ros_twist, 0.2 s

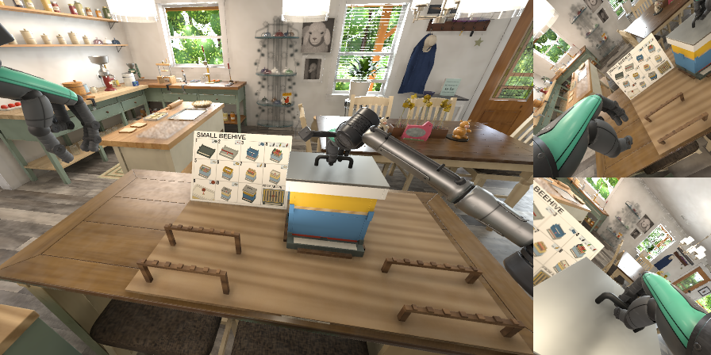R 686 -85 1207, 31 -5 -95, 95 8 31, 0, tips 15 37 124, 20 52 126, 4 47 123, -12 48 122, -29 52 110. L 370 390 1350, 0 0 -100, -100 0 0, 27, tips 15 -26 124, 23 -67 126, 6 -68 125, -10 -40 66, -21 -39 60. Base. Head 9 32. Camera 92 14 1503, 83 14 -53, 16 -99 0

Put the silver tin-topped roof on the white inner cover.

right_twist: {linear: {x: 0.000, y: 0.000, z: 0.000}, angular: {x: 0.00, y: 0.00, z: 0.00}}
right_gripper: {position: 0.001}
right_thumb: {thumb_x: 0.002, thumb_y: -0.016, thumb_z: -0.001}
right_index: {index_x: 0.004, index_y: 0.027, index_z: 0.006}
right_middle: {middle_x: 0.000, middle_y: 0.005, middle_z: 0.001}
right_ring: {ring_x: 0.000, ring_y: 0.005, ring_z: 0.000}
right_little: {little_x: -0.002, little_y: 0.011, little_z: 0.001}
left_twist: {linear: {x: 0.000, y: 0.000, z: 0.000}, angular: {x: 0.00, y: 0.00, z: 0.00}}
left_gripper: {position: 0.026}
left_thumb: {thumb_x: 0.000, thumb_y: 0.000, thumb_z: 0.000}
left_index: {index_x: 0.000, index_y: 0.000, index_z: 0.000}
left_middle: {middle_x: 0.000, middle_y: 0.000, middle_z: 0.000}
left_ring: {ring_x: 0.000, ring_y: 0.000, ring_z: 0.000}
left_little: {little_x: 0.000, little_y: 0.000, little_z: 0.000}
cmd_vel: {linear: {x: 0.000, y: 0.000}, angular: {z: 0.00}}
head: {pan: 0.00, tilt: 0.00}
